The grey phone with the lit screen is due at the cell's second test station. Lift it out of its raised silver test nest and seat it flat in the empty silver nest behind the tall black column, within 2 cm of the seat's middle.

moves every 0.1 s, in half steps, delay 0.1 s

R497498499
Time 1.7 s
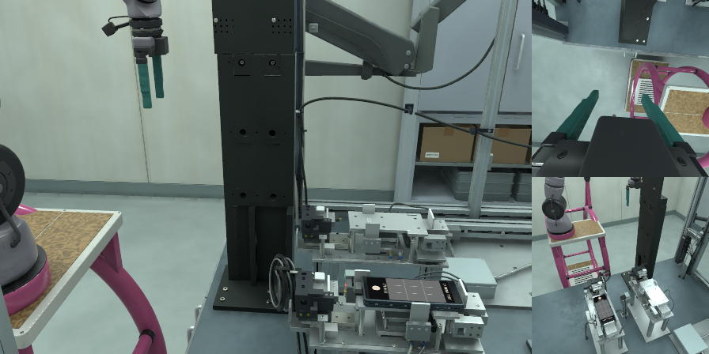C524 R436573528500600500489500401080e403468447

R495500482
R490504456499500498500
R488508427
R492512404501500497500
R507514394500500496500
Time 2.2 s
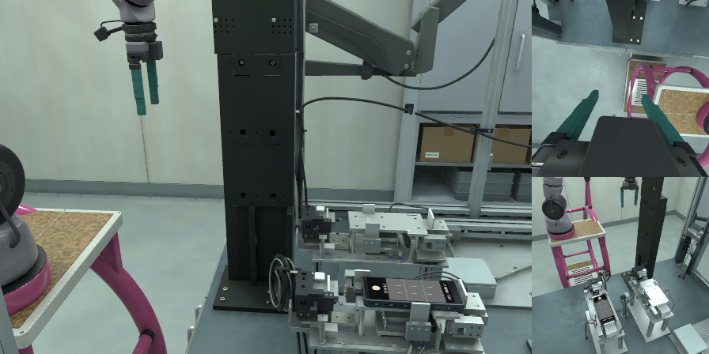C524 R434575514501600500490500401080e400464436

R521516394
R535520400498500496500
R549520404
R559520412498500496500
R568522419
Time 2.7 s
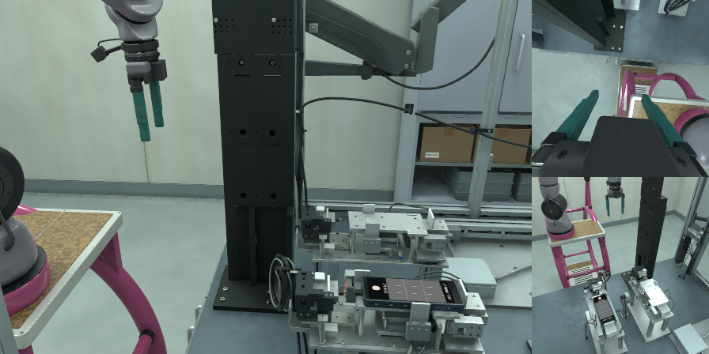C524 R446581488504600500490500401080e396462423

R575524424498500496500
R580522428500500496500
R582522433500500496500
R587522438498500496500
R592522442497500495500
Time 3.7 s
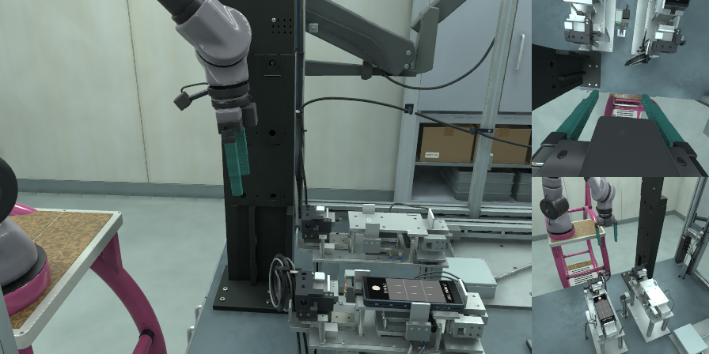C524 R493594454510600499490500401080e417467432

R595524454499500494500
R597522453
R596522455500500496500
R596524455500500496500
R594526455499500494500
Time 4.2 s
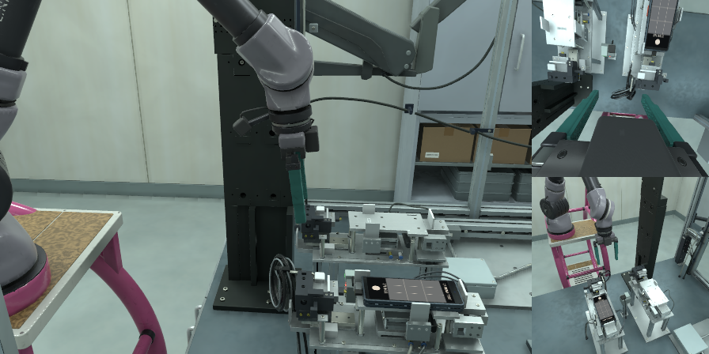C524 R520601442513599499490500401080e438475435

R594526455
R595526456500500496500
R595526454500500496500
R593526453
R592528451500500496500
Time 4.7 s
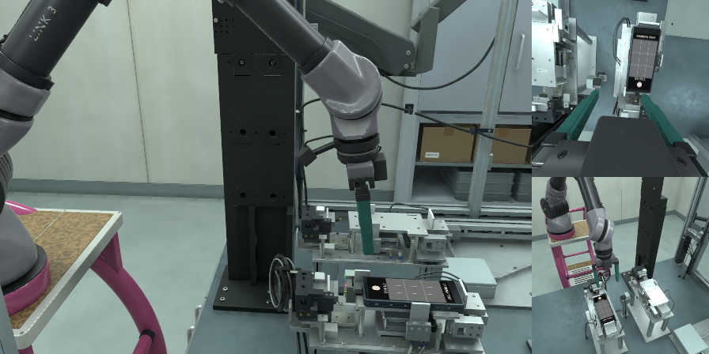C524 R544608430515599499490500401080e454485433

R586528452
R575526453
R556522461
R542518469
R525508482
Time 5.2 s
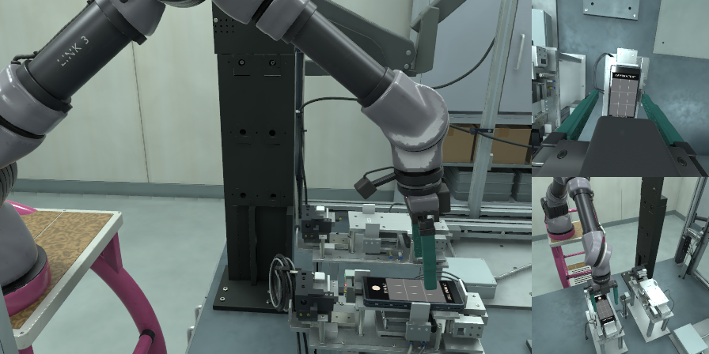C524 R565616418517599499490500401080e473501426

R510502493
R500496500499500498500
hold
hold
hold
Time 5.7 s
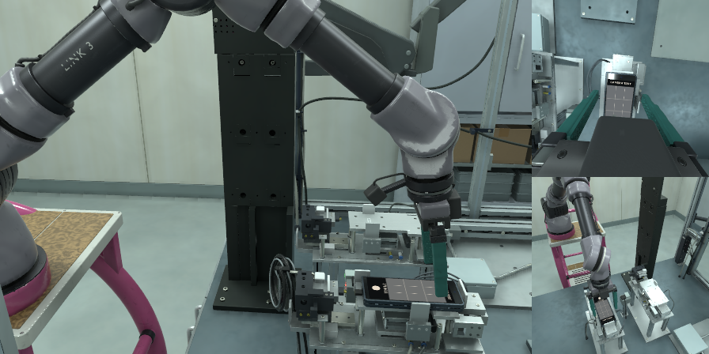C524 R566617417517599498490500401080e474502426

hold
R496494505
hold
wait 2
R500512500
R504526498
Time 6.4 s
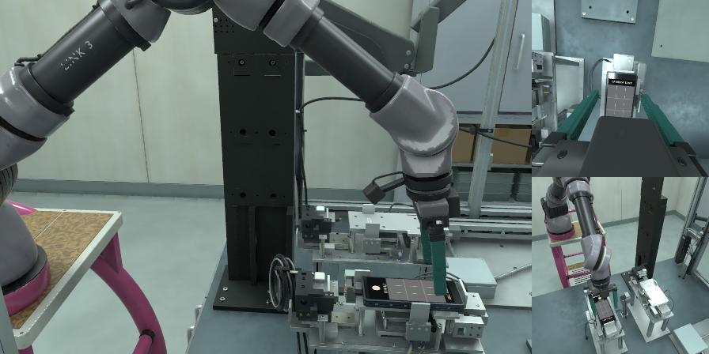C524 R566616417517598498490500401080e473502426

R502534499
R500532500
R498524501
R497516499
hold
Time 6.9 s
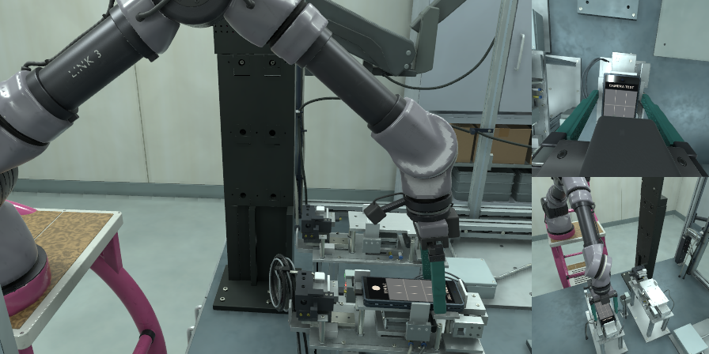C524 R567625417517599498490500401080e477506426

R498500501
hold
R496498502500500500460
R498496501500500500460
R498496501500500500460
hold
R496498502500500500460
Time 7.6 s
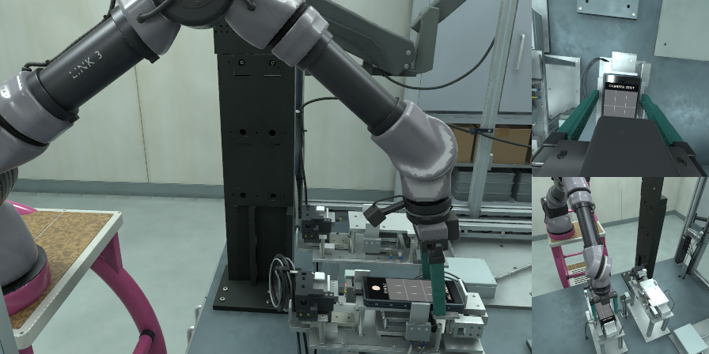C524 R567626417517599498490500401066e477506426

R498498501500500500490
R497492499500500500490
R497484499500500500490
R496470500
R495458498
R496452497
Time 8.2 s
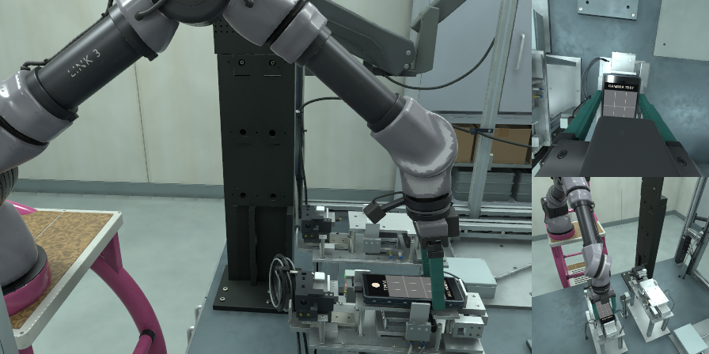C524 R567622417517598498490500401067e475504425

R497454499
R498464501
hold
hold
hold
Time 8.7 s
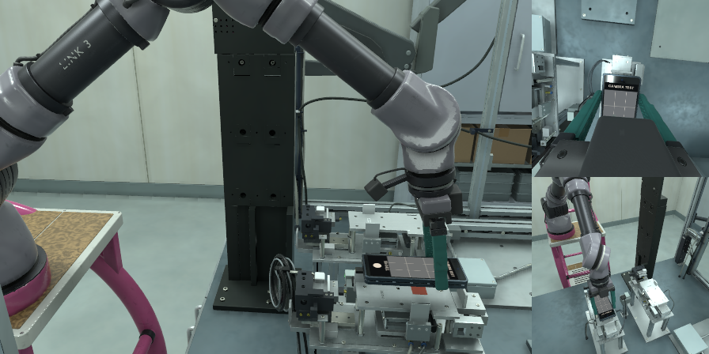C524 R567615416517599498490500401067e473501425

hold
R500488525
R502480551
R505478581
R507480598e494508562
R508484609498502501500e495514568
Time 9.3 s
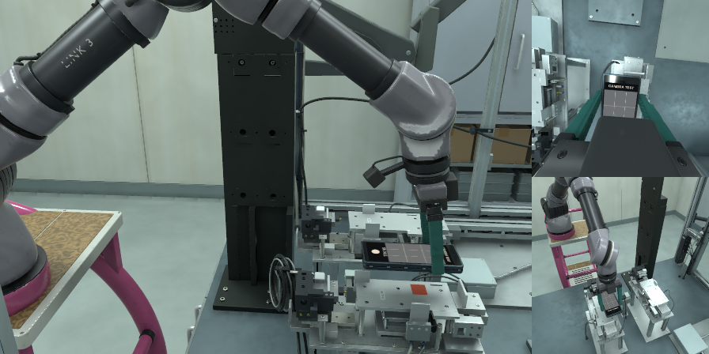C524 R568612429517599499490500401067e472502434

R509488611
R508494609499500498500
R508496609
R508500609500500500500
R509502606
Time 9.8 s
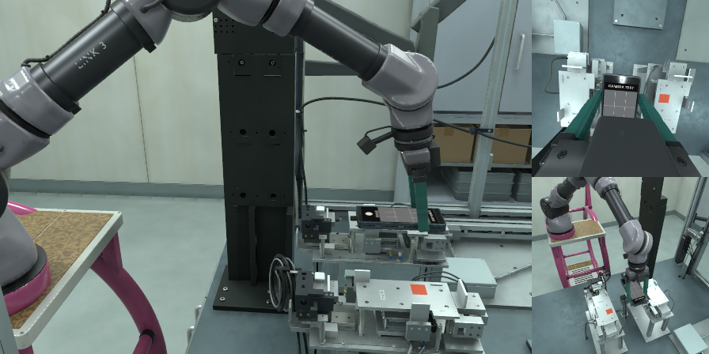C524 R570610459517598497489499401067e472508450

R508508591
R505512574500500500500
R503516548
R501516527
R499518512
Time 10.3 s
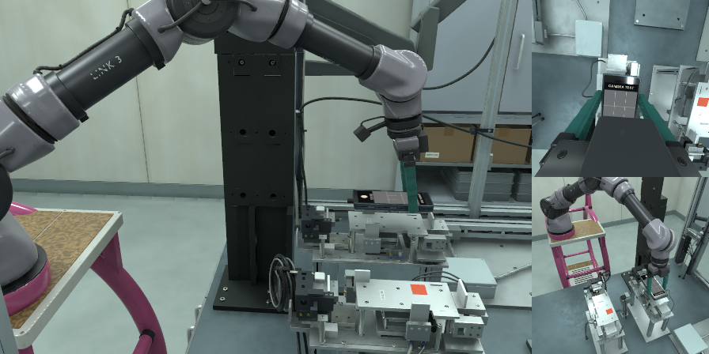C524 R573615478517598497489498401067e474517459

R496522505
R496526500
R497528499
R497526499
R497522499
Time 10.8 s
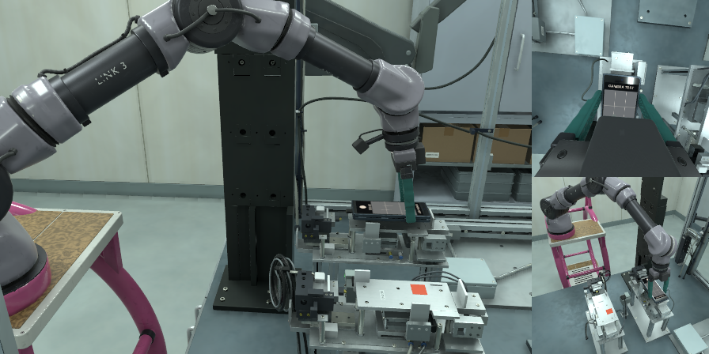C524 R573622480517598497489499401067e475521460

R497512499
R497506499
R497500499
hold
hold
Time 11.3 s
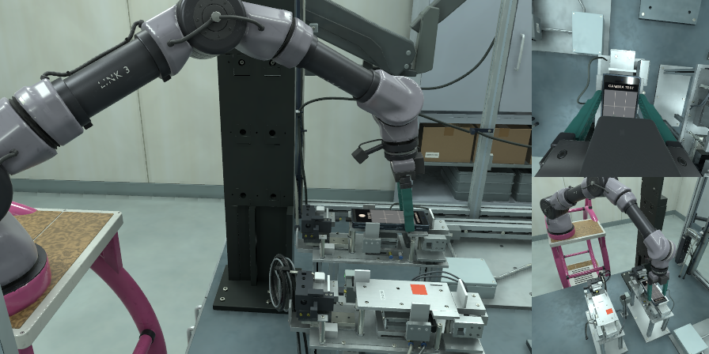C524 R573626480517599497489499401067e476522460

R497500499499500498514
hold
hold
hold
hold
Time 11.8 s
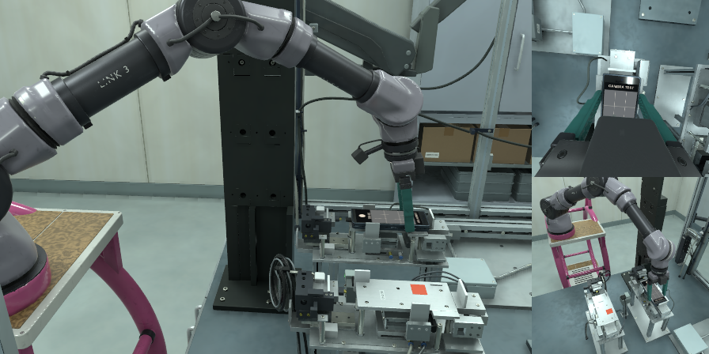C524 R572626480517598497489499401079e476522460

hold
R498492501
R497468499
R497440499
R489412501
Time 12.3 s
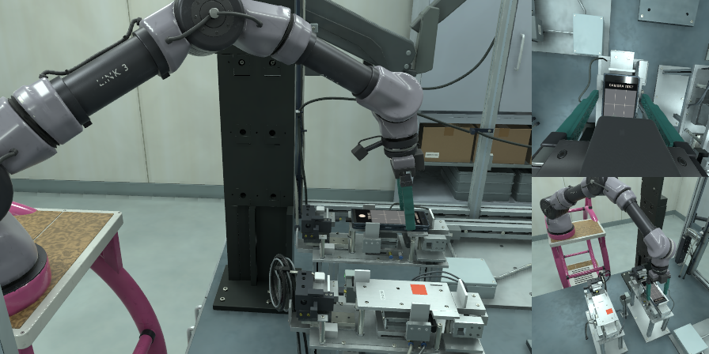C524 R572620479518598497489499401080e474519459

R479398502
R465400503
R459418504
R471452504
R488482499
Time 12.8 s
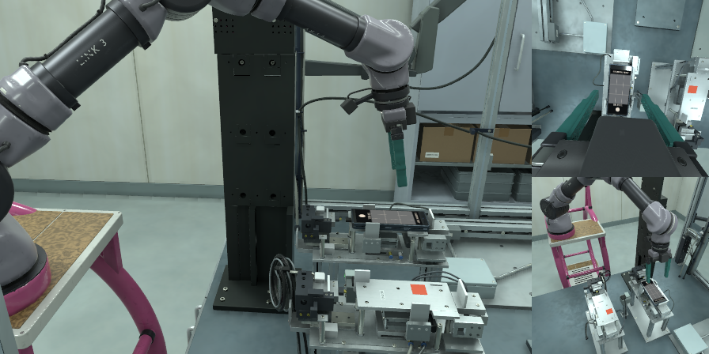C524 R565599481518598497489499401080e466506458

hold
hold
hold
hold
R497498499
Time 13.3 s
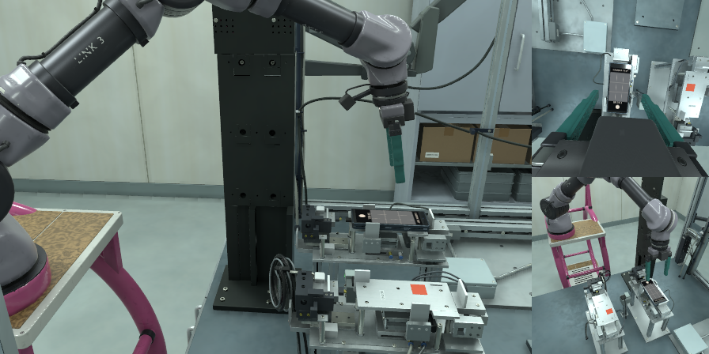C524 R565598480518598497489499401080e465505458

hold
hold
hold
hold
hold
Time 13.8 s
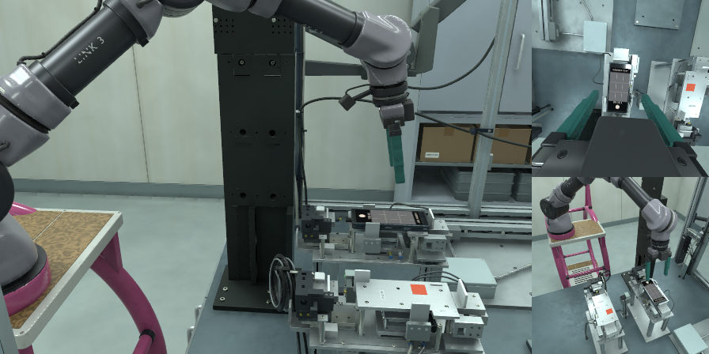C524 R565598480518598497489499401080e465505458

done
